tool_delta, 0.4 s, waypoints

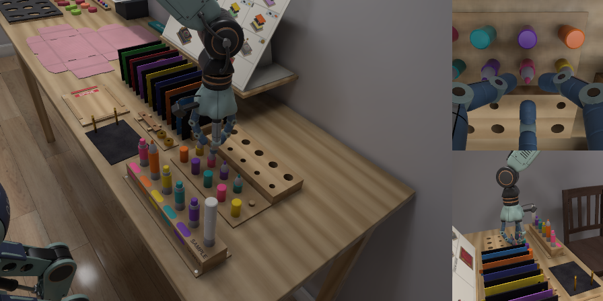R 1 489 607, -1 100 -1, -12 0 99, 26, tips 0 -21 147, 18 11 147, -18 11 147. Base. Camera 559, 4 64 76, 100 -6 0

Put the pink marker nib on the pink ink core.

R500499521500500500501t500501500i500500500m500500500
